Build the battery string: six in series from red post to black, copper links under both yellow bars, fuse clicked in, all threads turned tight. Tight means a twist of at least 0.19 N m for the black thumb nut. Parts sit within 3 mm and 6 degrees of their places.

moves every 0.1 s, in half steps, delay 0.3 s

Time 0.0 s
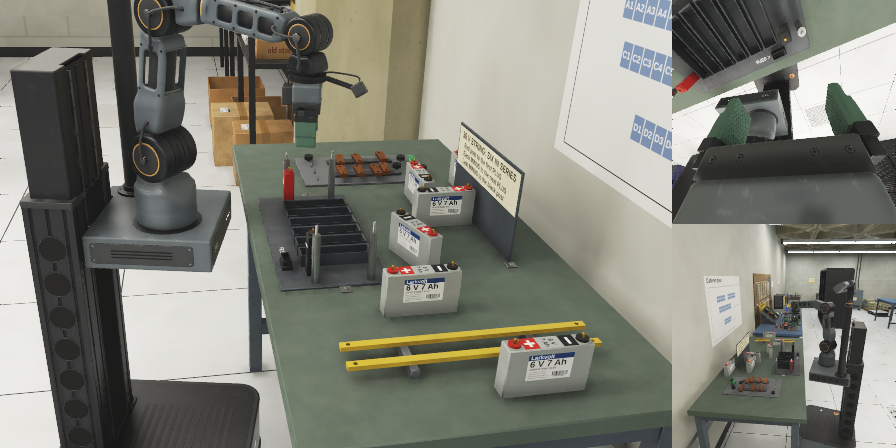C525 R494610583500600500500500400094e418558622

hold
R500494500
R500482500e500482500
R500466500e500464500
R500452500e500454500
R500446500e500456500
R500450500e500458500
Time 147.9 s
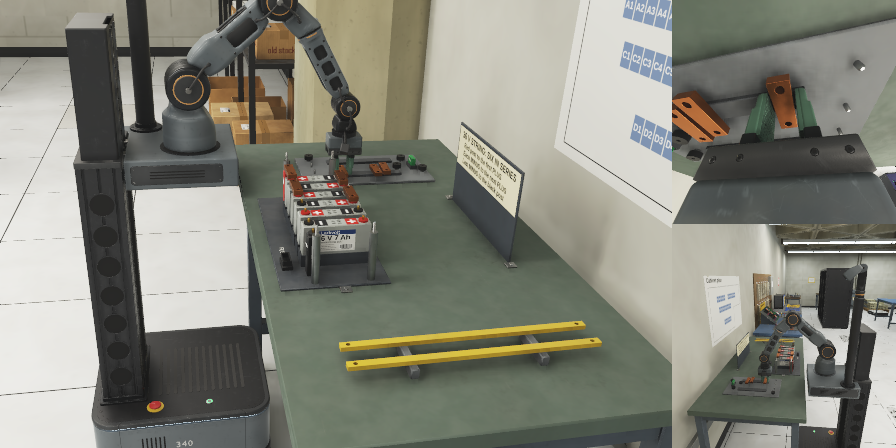C525 R514682727500600500402500479022e467563714

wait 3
R500496500
R499490498
R498474491
R497458482
R494438469
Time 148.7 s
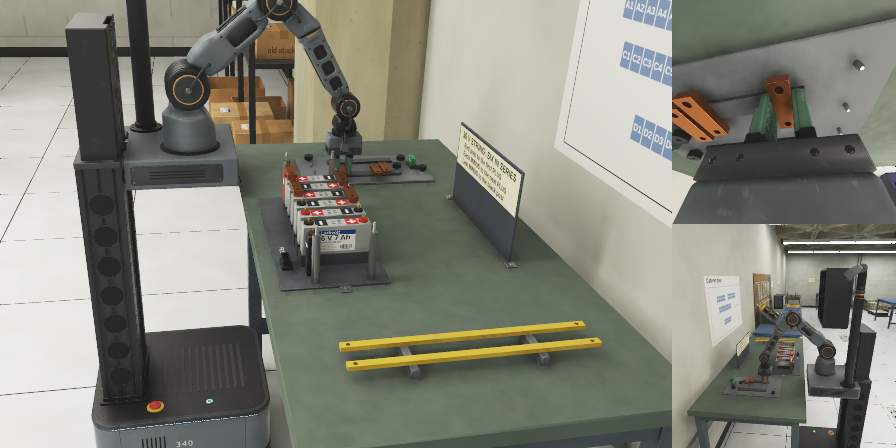C525 R514682727500600500402500479021e467562713

R490426456
R487418442
R484418437500500500500
R485420434
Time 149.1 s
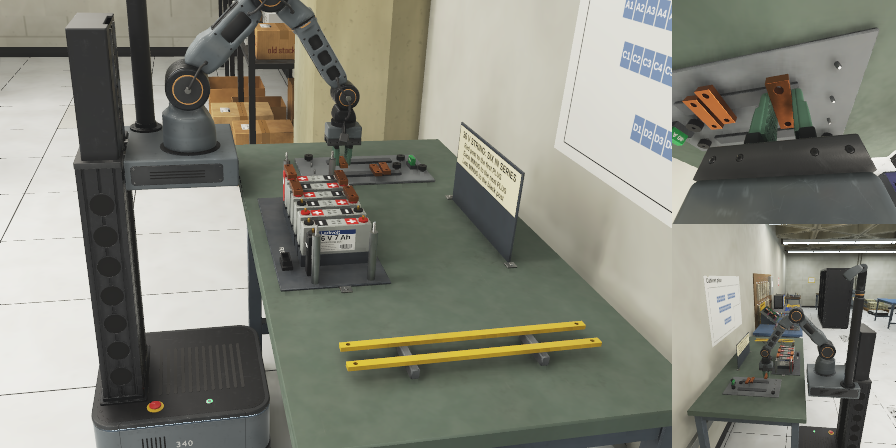C525 R513670720500600500402500479021e459554709

R484426429
R482440422
R482454414
R480472407
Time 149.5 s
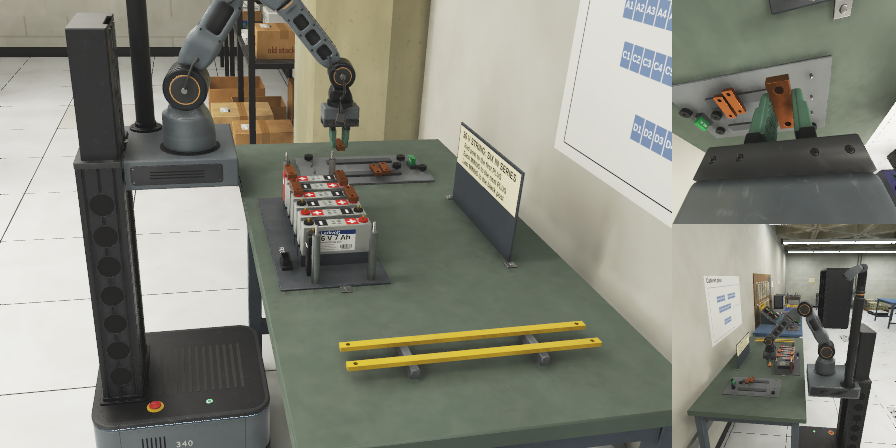C525 R510653706500600500402501479021e447546701

R480488401
R477498396
R478502394
R478506394
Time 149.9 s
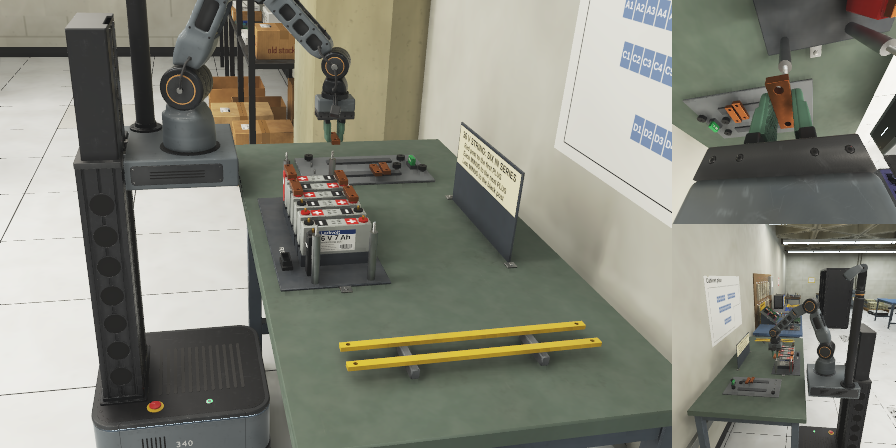C525 R506646687500600501402501479021e440543695

R478508394
R478510394
R478510394
R478512394
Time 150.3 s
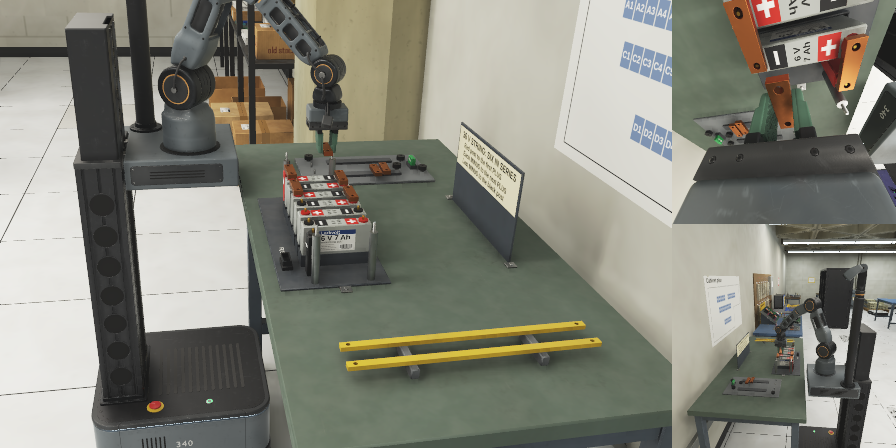C525 R502647665500600501402500479021e440544688

R478512392
R478512394
R477514396500500500500
R479516398
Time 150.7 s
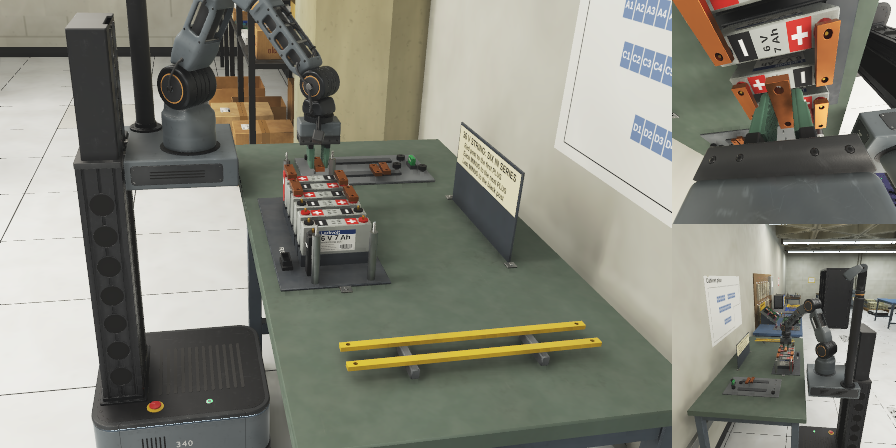C525 R497650639500600501402500479021e442546679

R481516405
R486516425
R490516447
R494512469
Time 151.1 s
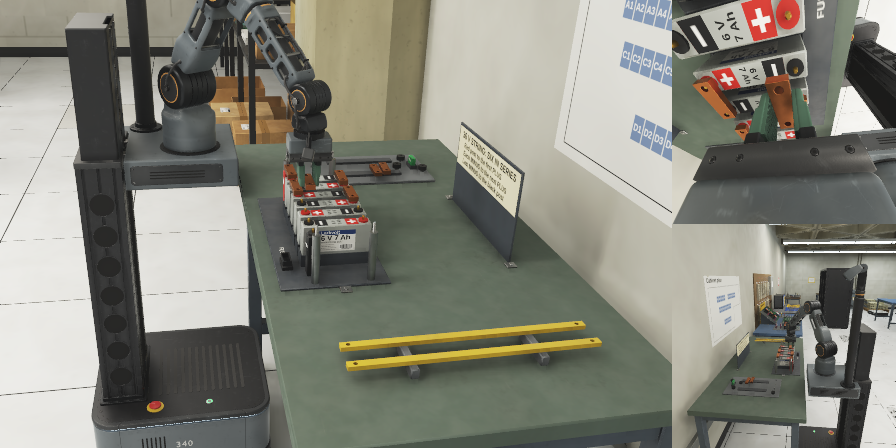C525 R493652621500600501402501479021e443552668

R496508484
hold
R501500498
hold
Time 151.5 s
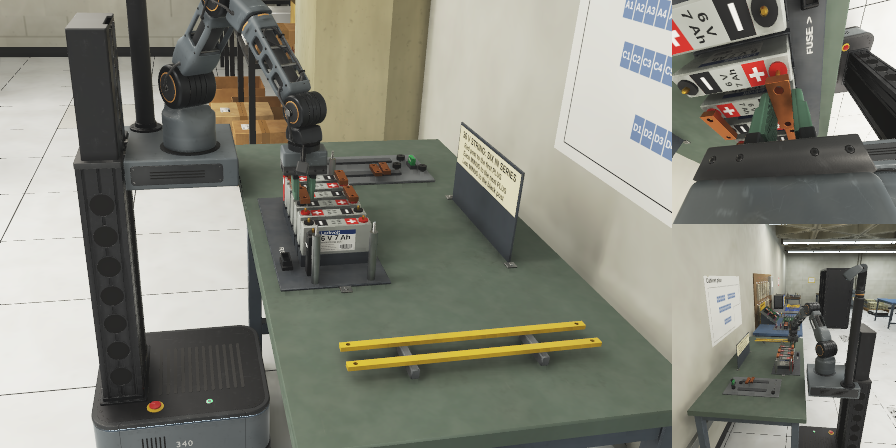C525 R492655613500600501402500479021e444555663

hold
hold
R501500502500498500500
R503502503
R503506503
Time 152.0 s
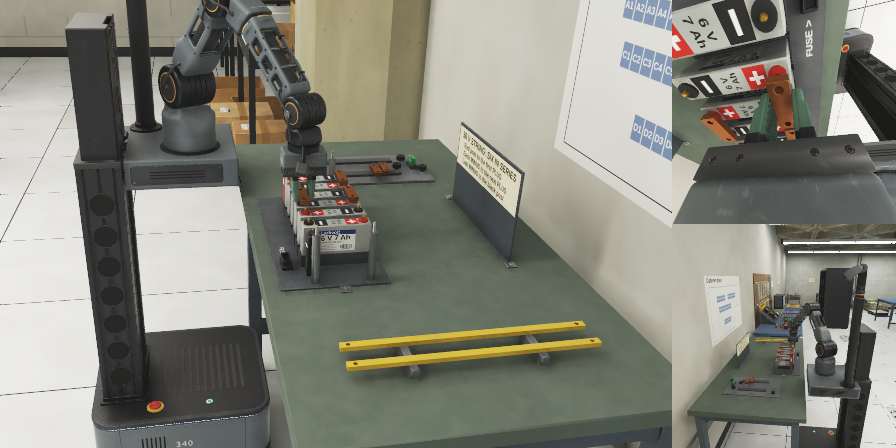C525 R492655613500600500402500479021e445555663

R503512503500498500500
R501516502
R499516502
R500512500
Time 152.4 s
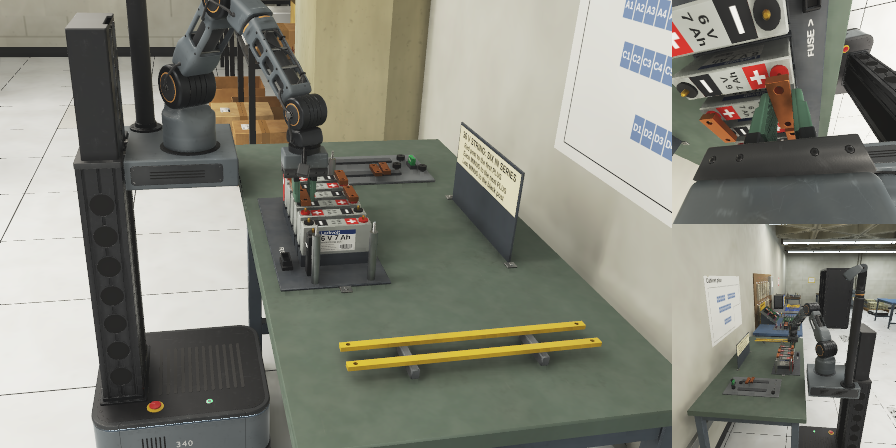C525 R492657613500600500402500478021e445556662

R500510500
R500506500
R500504500
hold
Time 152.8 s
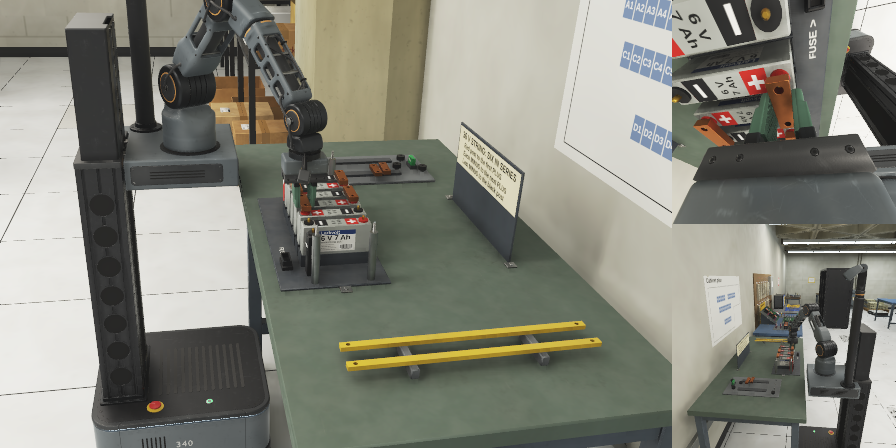C525 R492660613500600501403500478021e446557661

hold
hold
R500500500500500500510
R500500500500500500509
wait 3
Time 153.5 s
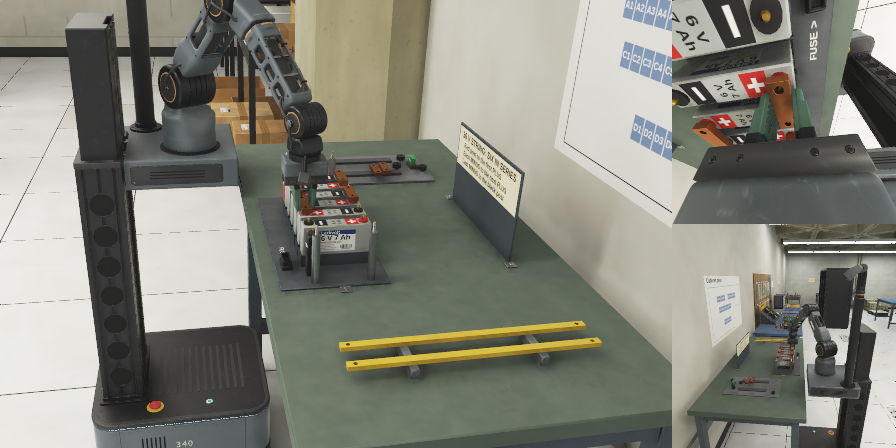C525 R492660613500600500403500478021e447557661

hold
R500498500
R500494500
R499482502500500500540
R501468504500498500540
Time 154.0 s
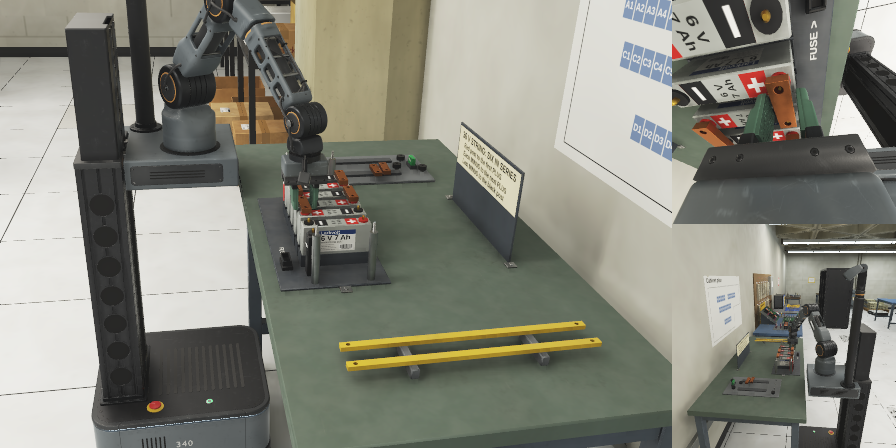C525 R492660613500600501403500478030e446557661

R506454516500494500540
R514450533500488500540
R521456552500480500540
R530470573500472500540
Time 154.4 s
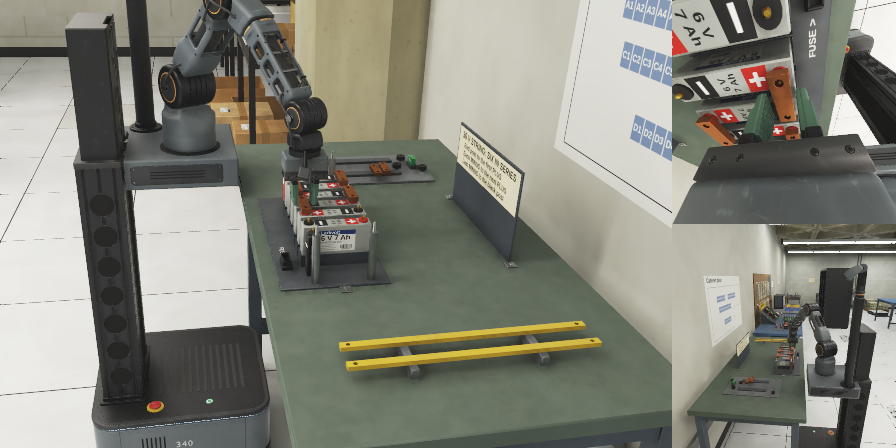C525 R493655614500600500403500477030e445554664

R536480587500466500534
R538488596500464500500
R538490600500462500500
R540492601502462501500
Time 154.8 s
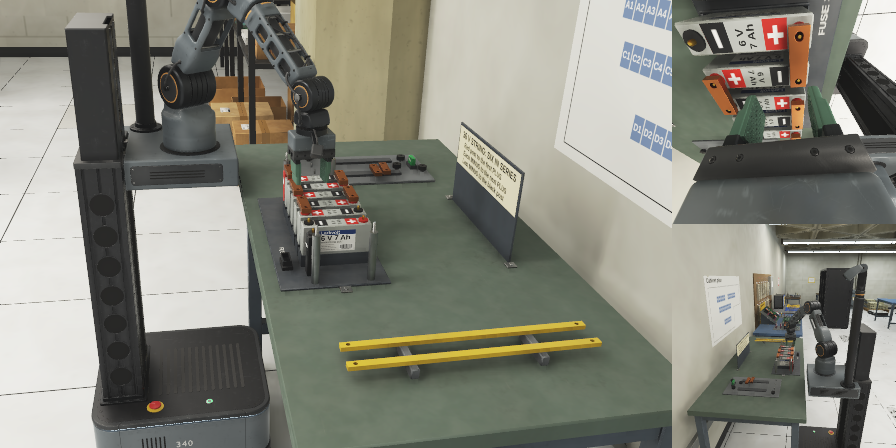C525 R498647629500600500409500458068e443549673

R541492599502462501500
R541492599500462500500
R541490599500462500500
R541492599502462501500
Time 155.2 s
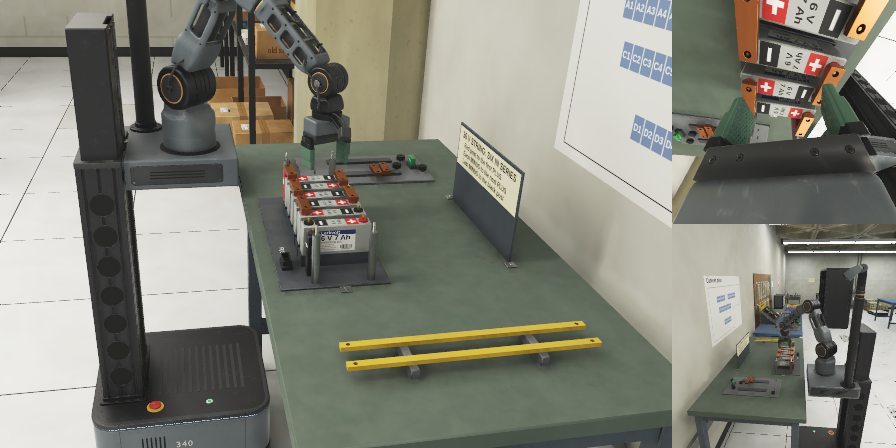C525 R506645651500600500424500434084e444547682

R541494599502462501500
R540496596501462498500
R540500596501462498500
R538510596502464501500
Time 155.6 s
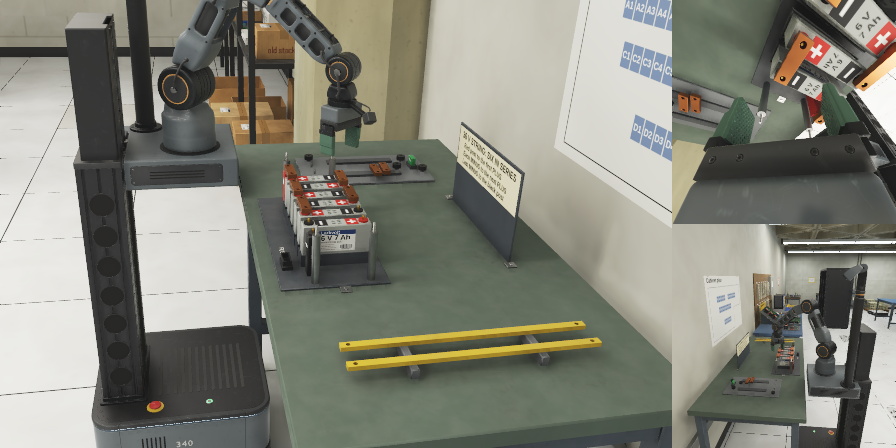C525 R513643669500600500443500418084e446546690

R537524591502466501500
R537538589500466500500
R536548585501468498500
R535556582501468498500
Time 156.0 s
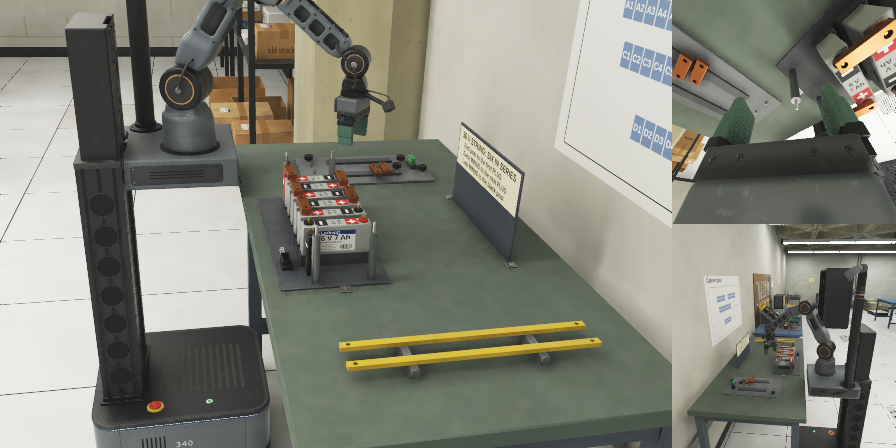C525 R522645692500600500470500405084e451548696

R534558580502468501500
R533560582502468501500
R533560582501470498500
R531558575501472498500
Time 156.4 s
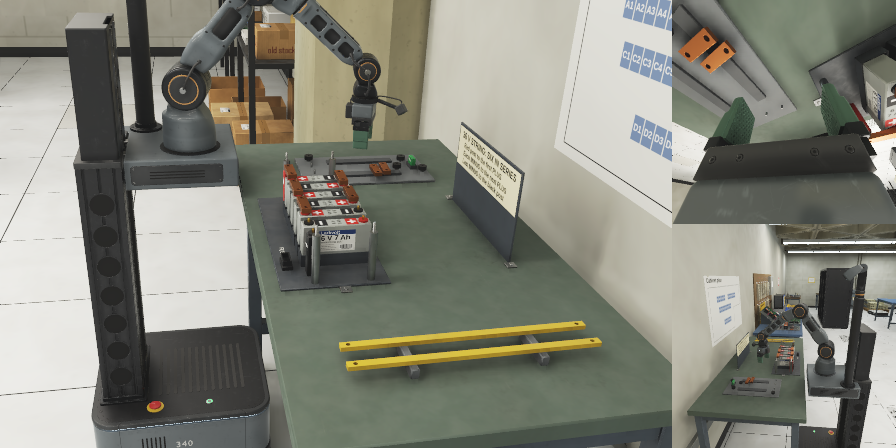C525 R528655708500600500491500400084e461556704

R528552564500476500500
R521544550500480500500
R514530531501486498500
R506516514
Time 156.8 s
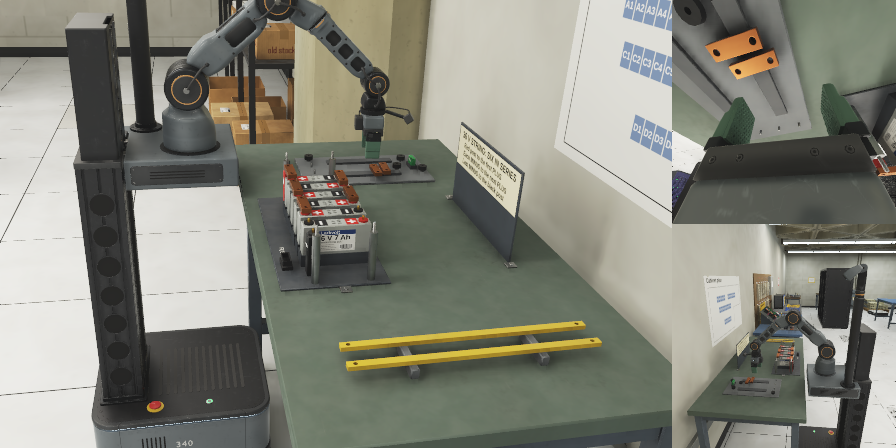C525 R534667725500600500513500401084e470566712

R503506505
hold
hold
R500500500
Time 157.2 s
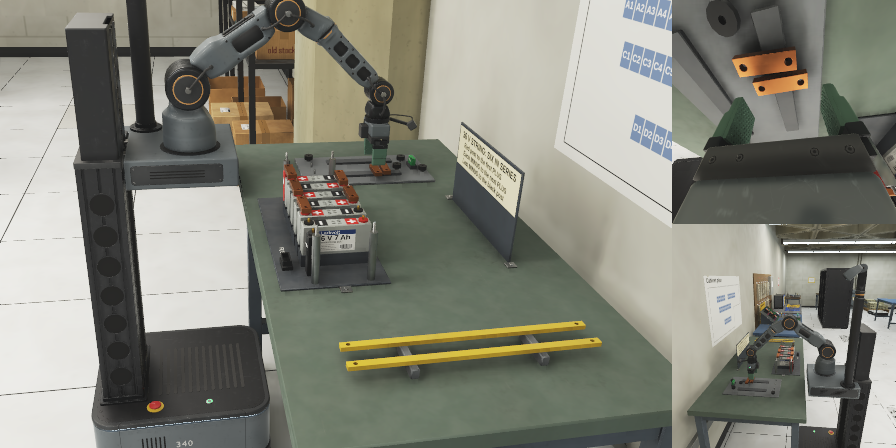C525 R537673731500600500521500402084e473570714

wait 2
R500504500
R498510501
R498524501
R499534502502498501500
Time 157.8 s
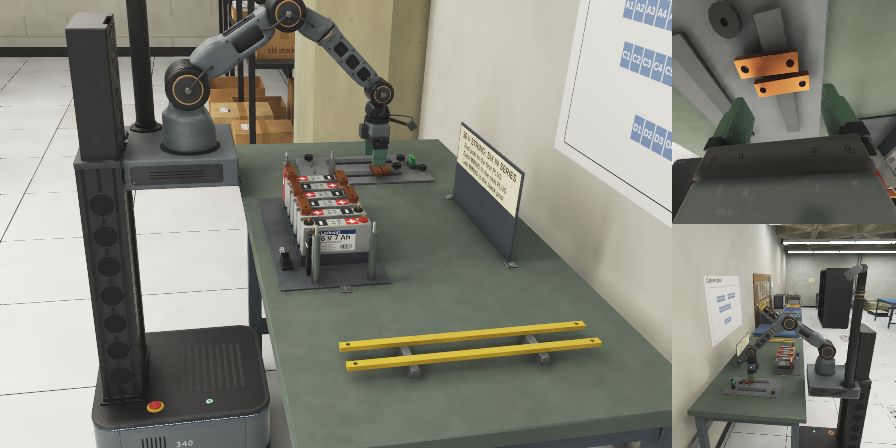C525 R537673731500600500521500402084e473570714

R500536500
R500530500500500500496
R500518500
R500508500
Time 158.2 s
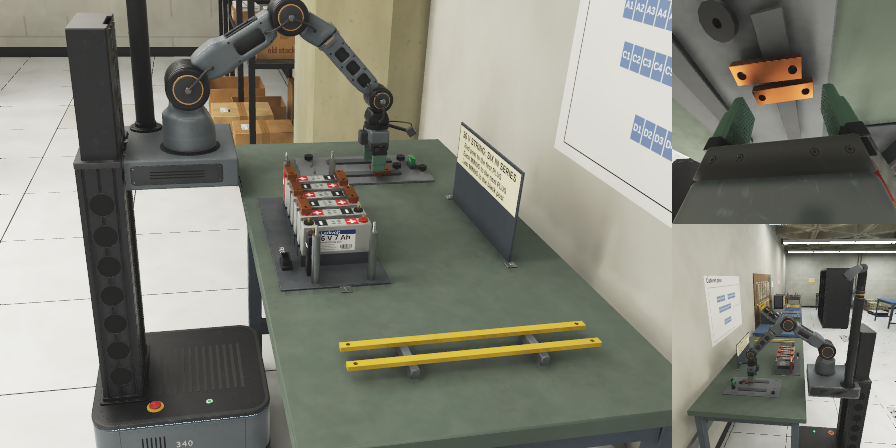C525 R537680731500600501521501402084e475573715

hold
hold
R500500500500500500460
R500500500500500500460
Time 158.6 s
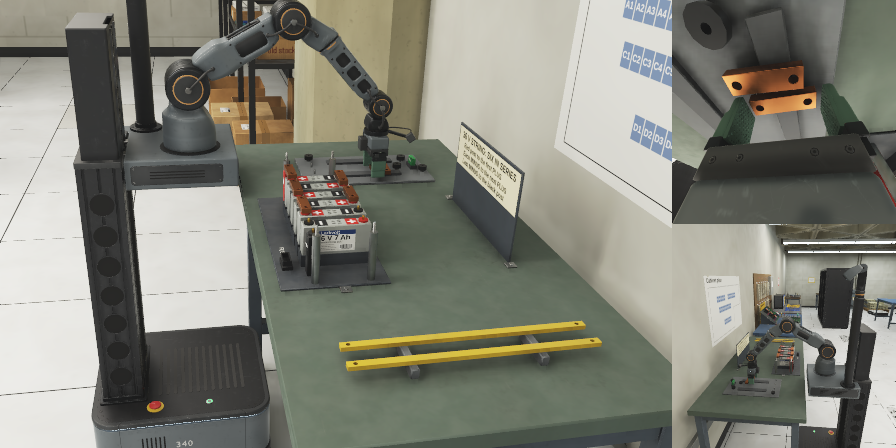C525 R537682731500600500521500402080e476575715

R500500500500500500460
R500500500500500500490
R500500500500500500490
R500500500500500500490
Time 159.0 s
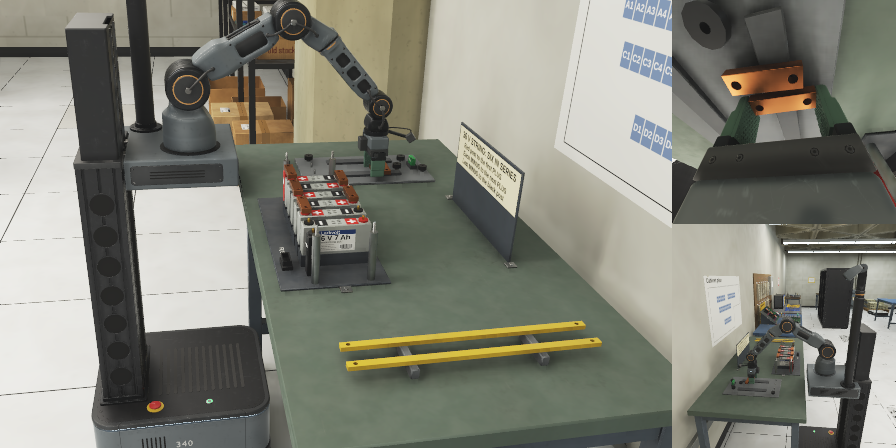C525 R537682731500600500521500402069e476575715

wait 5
R500496500
R500490500
R501474498
R500458494
R498444479
R494440461
R491448437
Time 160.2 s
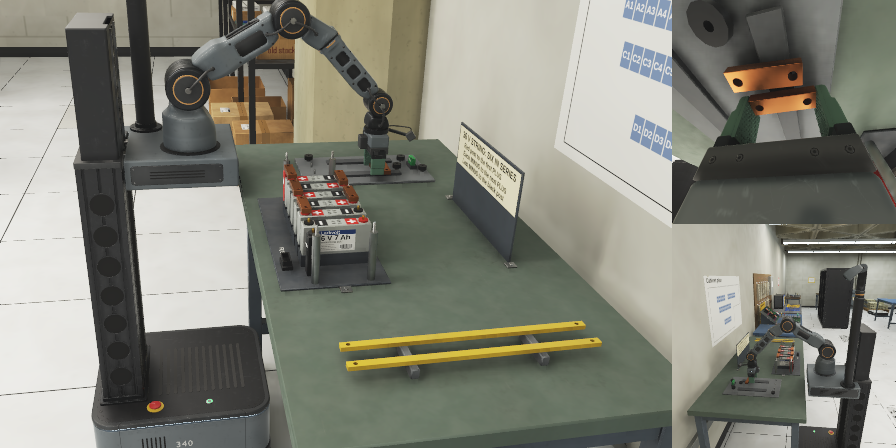C525 R537679731500600500521500402069e474572714

R490458418
R487468405
R486472401
R485474398
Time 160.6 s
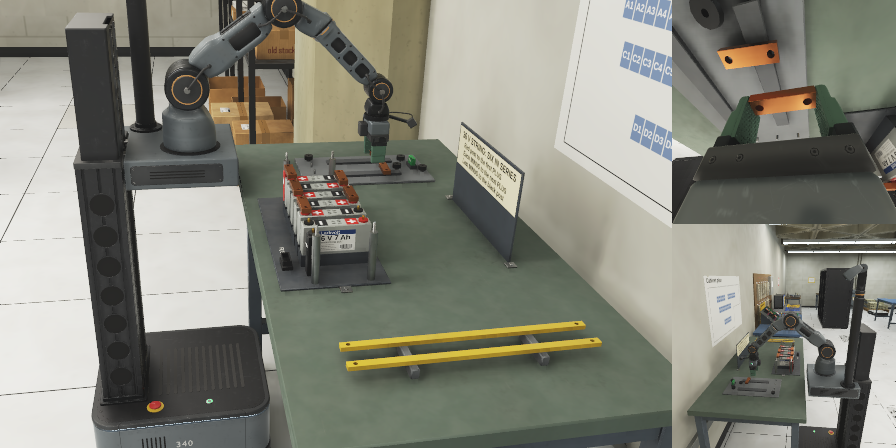C525 R535667721500600500521500402069e469564708

R487474399
R487474397
R487474399
R485476398
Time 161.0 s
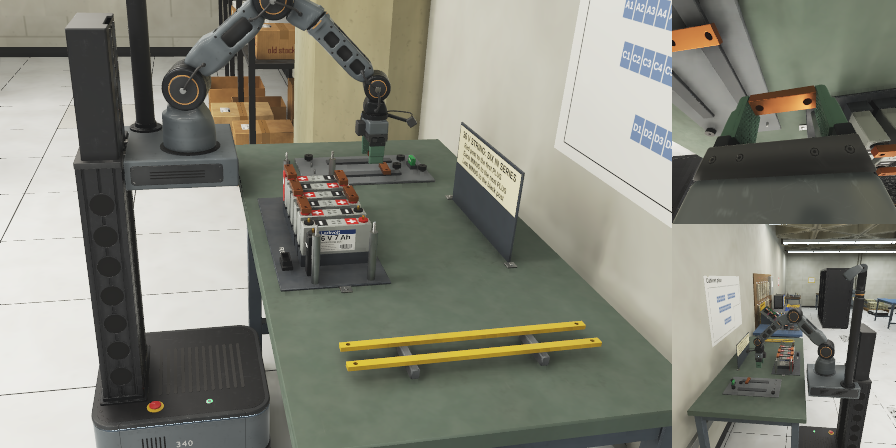C525 R533661697500600501521501402069e465559698

R487474399
R487474399
R487474399
R487474399
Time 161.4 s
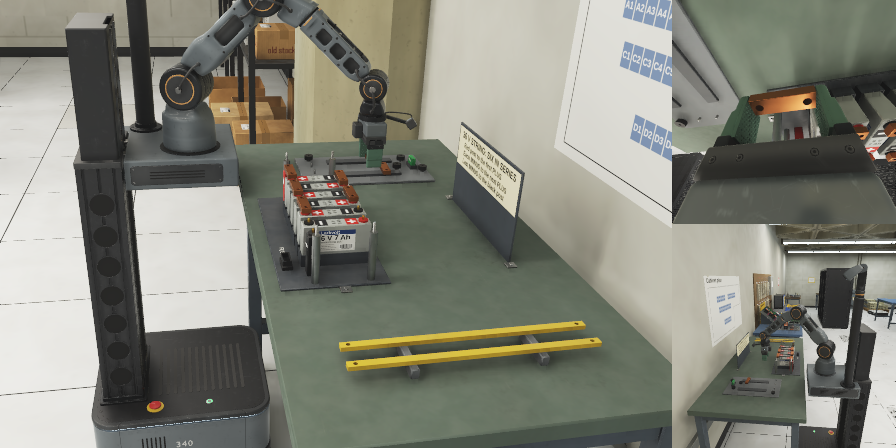C525 R531656678500600501521501402069e462557688

R487476399
R487480399
R487484397
R486488394
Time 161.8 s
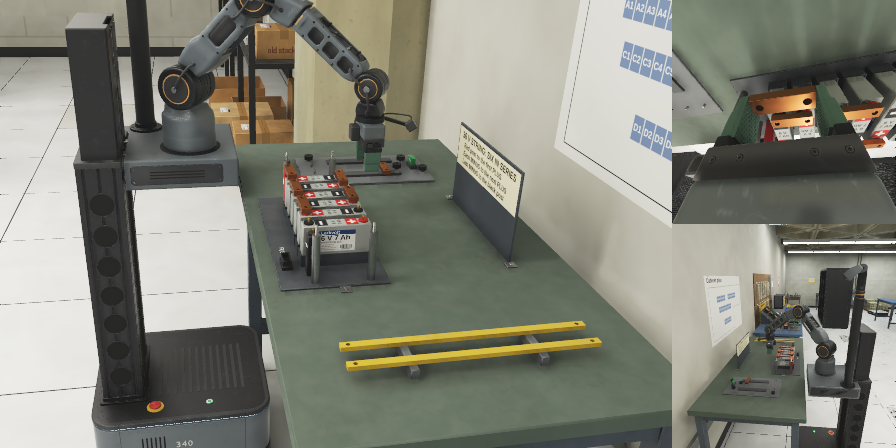C525 R528651657500600501521501402069e459557680

R486492394
R485498396
R487502399
R488512407
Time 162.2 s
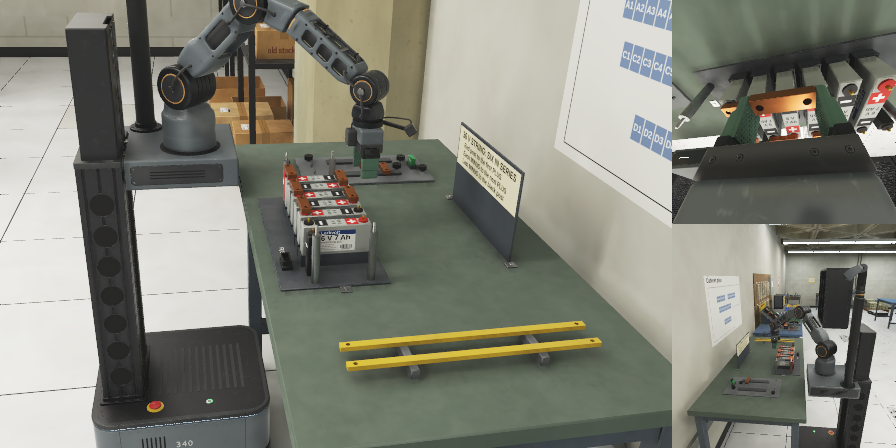C525 R526648634500600501521500402069e459561670

R489520420
R491528442
R494528461
R497520481
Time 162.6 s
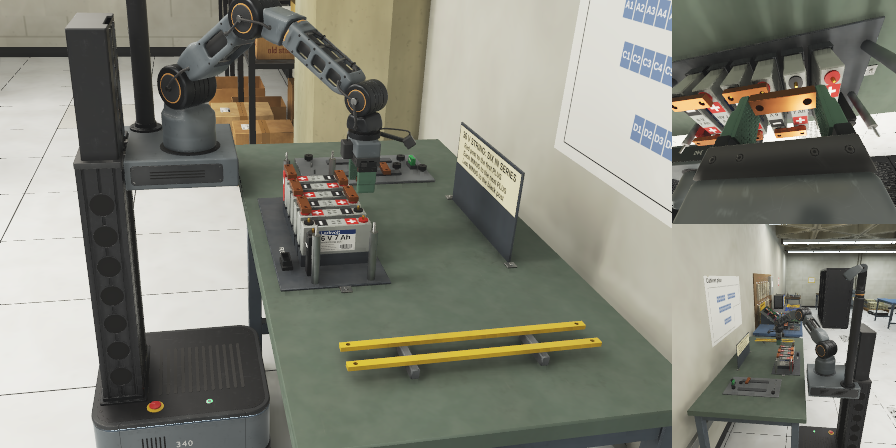C525 R523649614500600501521501402069e460569660

R500510494
hold
R500500500
R500500500
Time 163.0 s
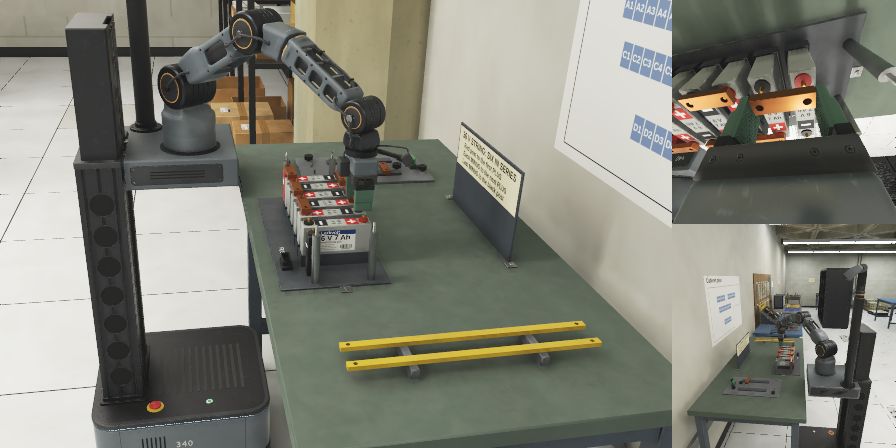C525 R523654606500600500521500402069e461573656

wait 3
R501500502
R501502504500502500500
R501508504500504500500
R501512502
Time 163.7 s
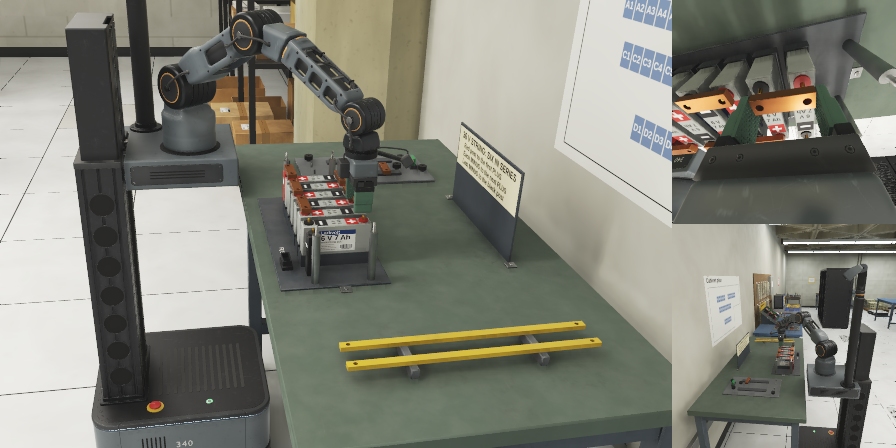C525 R523655606500600500521500402069e461574656

R499514502500502500500
R499516502
R500514500
R500512500
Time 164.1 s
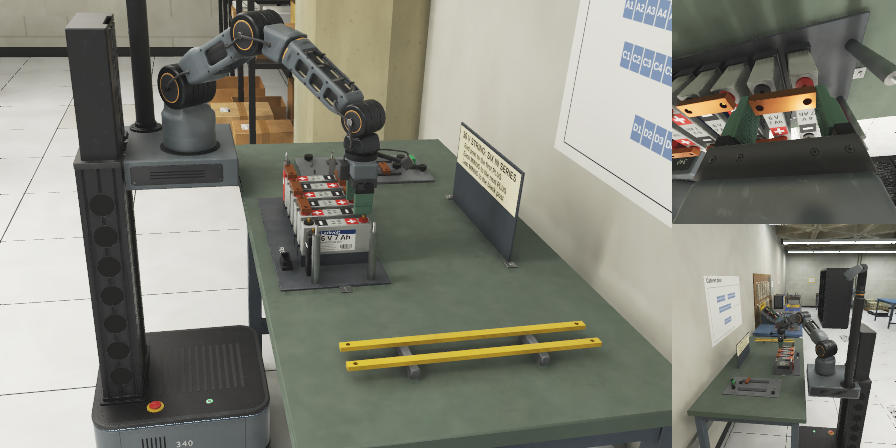C525 R523657607500600500519500402069e462574656

R500506500
R500502500
hold
hold
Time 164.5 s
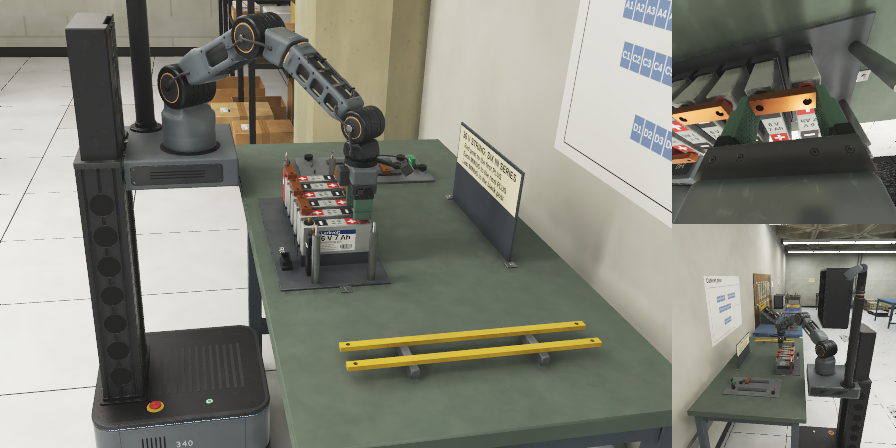C525 R523660607500600500519500402069e462575656

hold
R500500500500500500510
R500500500500500500509
hold
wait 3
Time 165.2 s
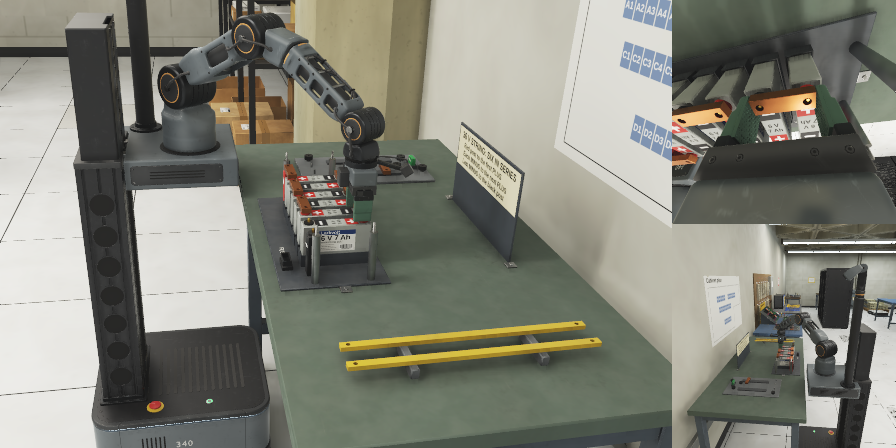C525 R523660607500600500519500402078e462575656

R500498500
R500494500
R499484502
R501468504500498500500
R503456518500494500500
R507452535500488500500
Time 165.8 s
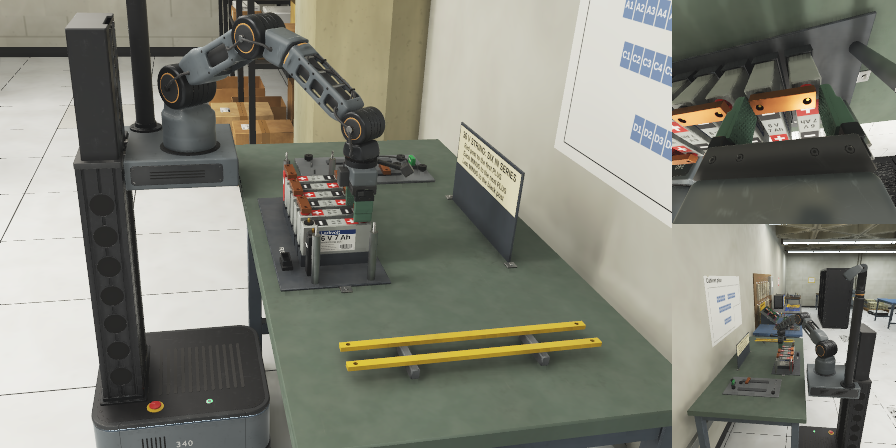C525 R523659607500600500519500402078e462575656

R512460555500482500460
R514474577500474500460
R518488592500468500460
R520496601500464500500
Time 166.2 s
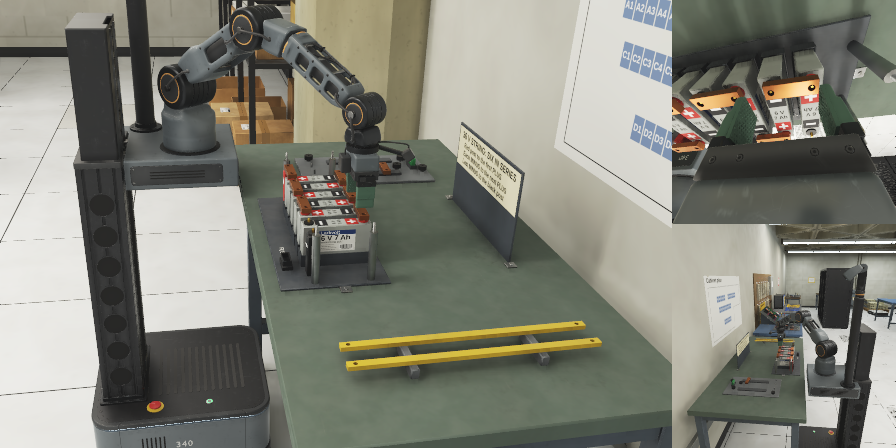C525 R524650612501600500525500403078e460568661

R520500605500464500463
R520500605502464501500
R521502603502464501500
R521508603500464500500
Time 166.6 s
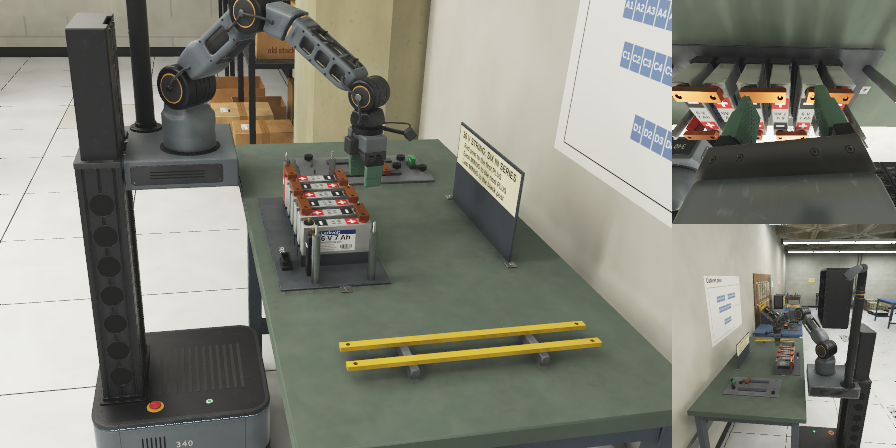C525 R527648635501600500550499413055e460561671

R519514603500466500500
R519520603502466501500
R521524602502464501500
R520526601500464500500
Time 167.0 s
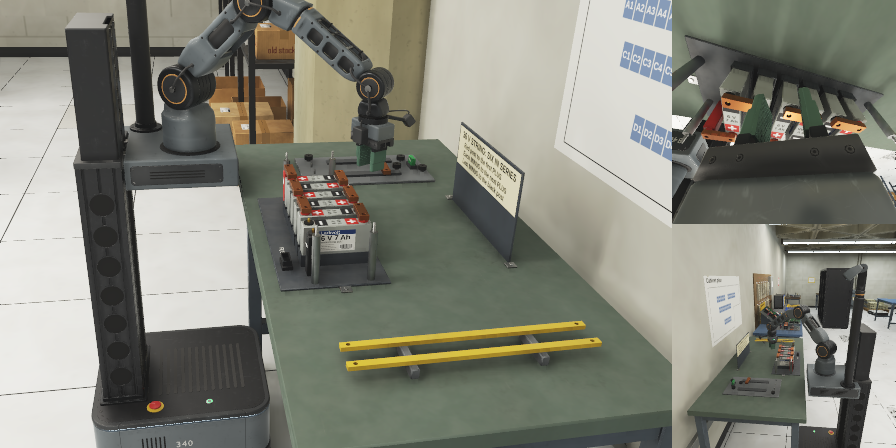C525 R531650657500600500571500429036e461558681

R520526601500466500500
R520526601500466500500
R520528599500466500500
R520528601502464501500
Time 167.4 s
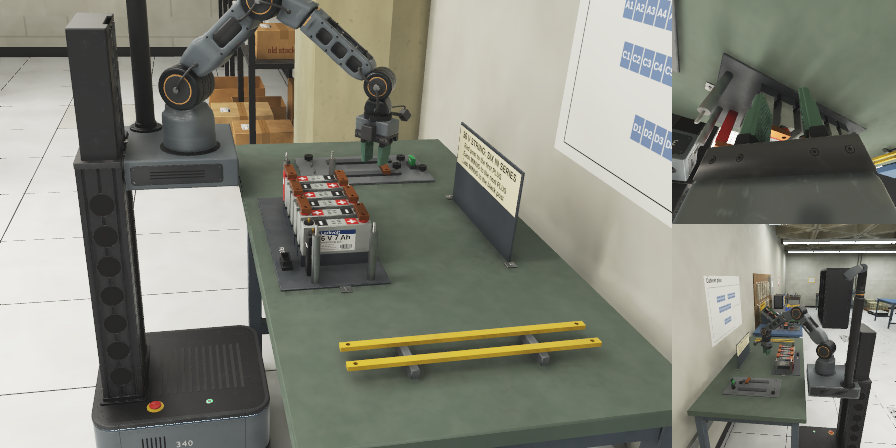C525 R535655679500600500587500450036e465559690

R520526601502464501500
R521526602501466498500
R520528601501466498500
R520526601500466500500
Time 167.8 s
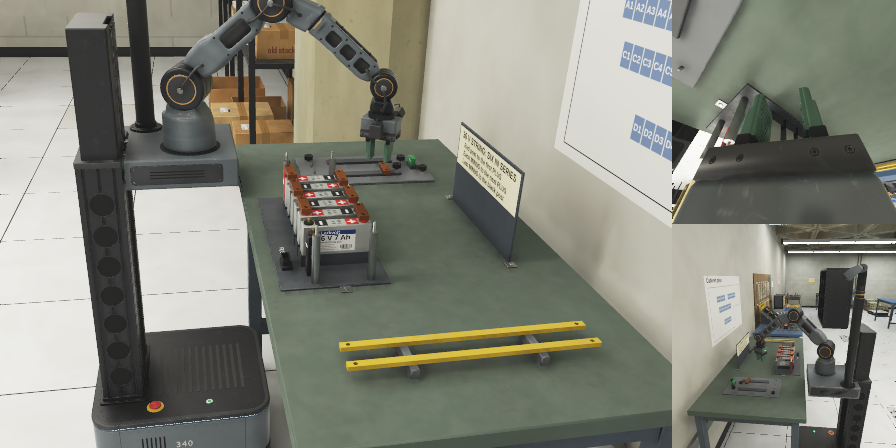C525 R538660698500600500596500471036e469563699

R519528597502466501500
R518530592502468501500
R516530577500474500500
R512526560500480500500
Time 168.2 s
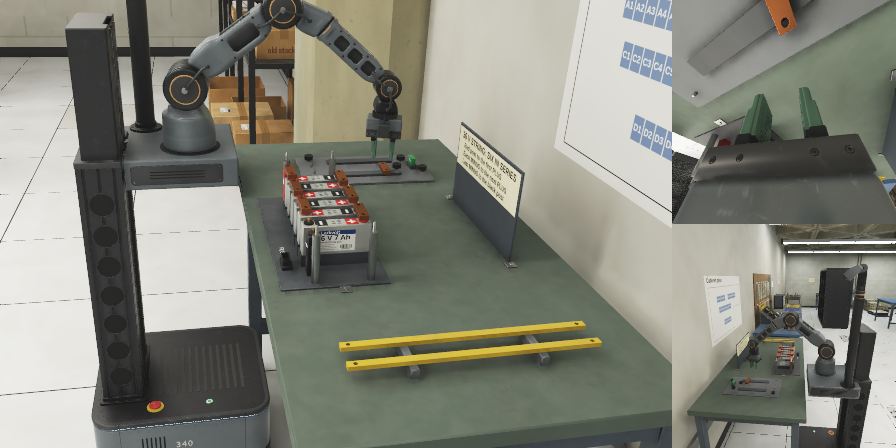C525 R542666719500600500600500496036e473569709

R508520538501486498500
R505512520
R502506507
R500502500502500501500
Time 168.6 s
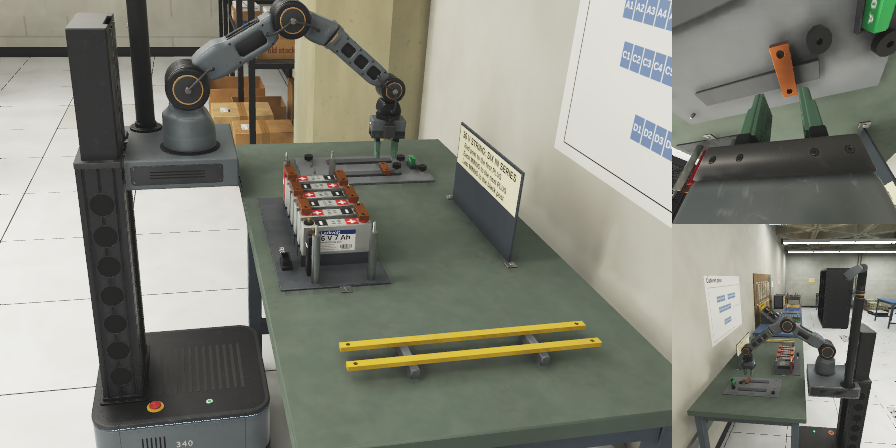C525 R545672734500600500599501514036e476576716

hold
hold
R500500500
hold
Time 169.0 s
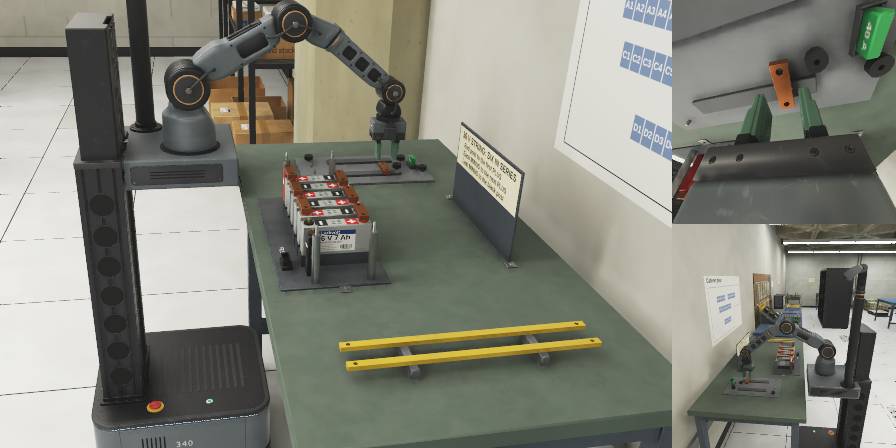C525 R545673736500600500599500516036e477576716

hold
R500504500
R500510500
R500524500
R500534500
R502536501
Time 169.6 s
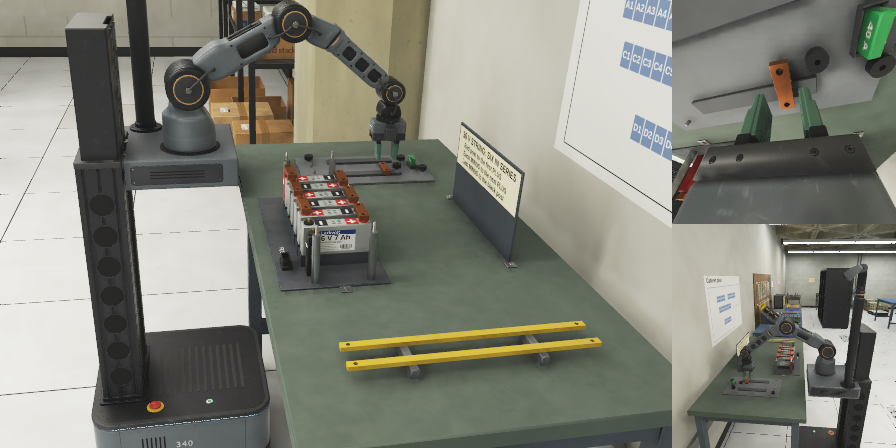C525 R545674736500600501599500516036e477577717

R500530500498500499496
R500518500
R500508500500500500500
R500502500
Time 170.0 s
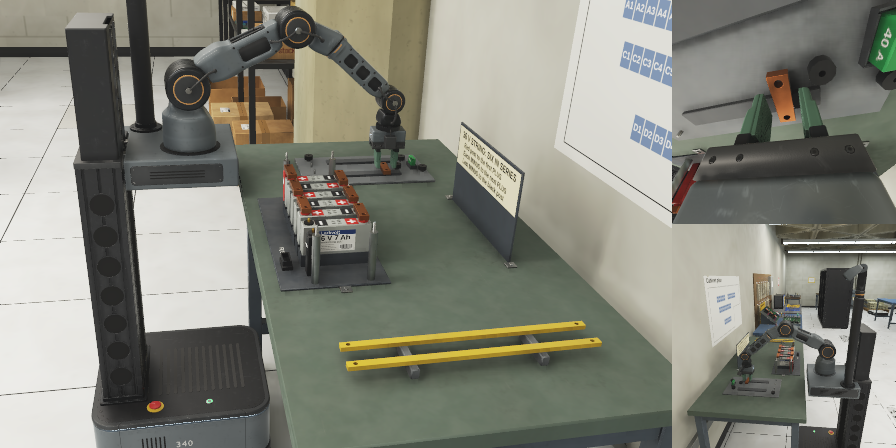C525 R545681736500600500599500516036e479581717

R500500500
hold
R500500500500500500468
hold
hold
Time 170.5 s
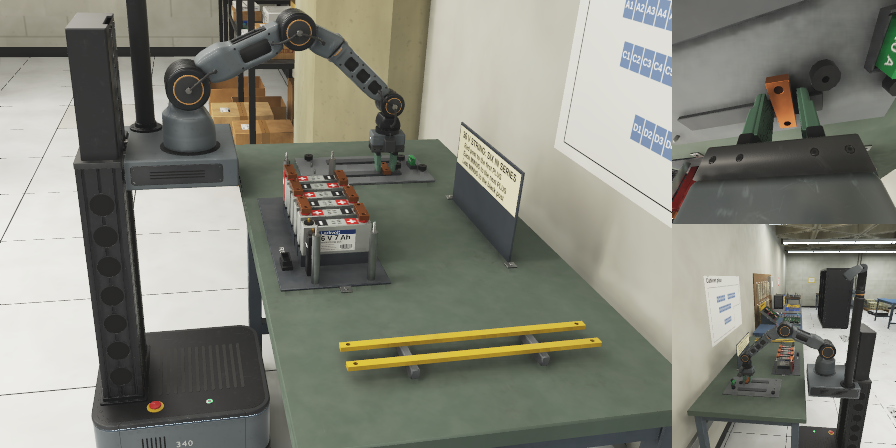C525 R545682736500600500599500516032e480581717

hold
hold
hold
hold
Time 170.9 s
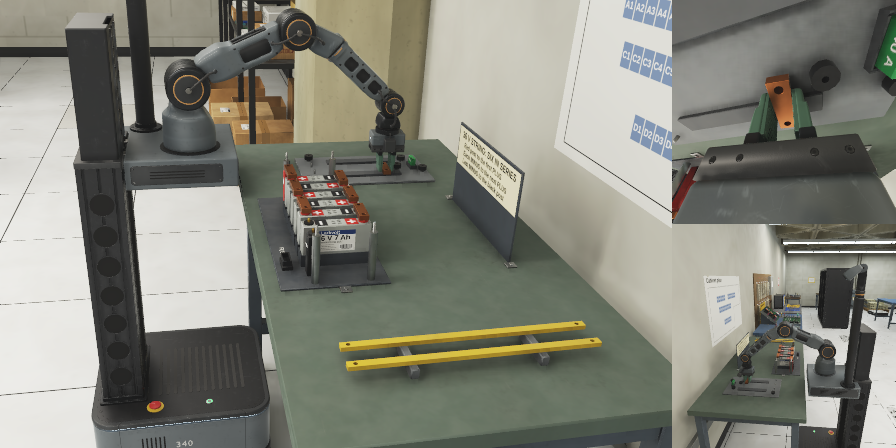C525 R545682736500600500599500516021e479581717

hold
R500496500
R499492502500498500500
R496478507500492500500
R488464513500486500500
R476448527500474500500
R466440538500460500500
R455438548500448500500
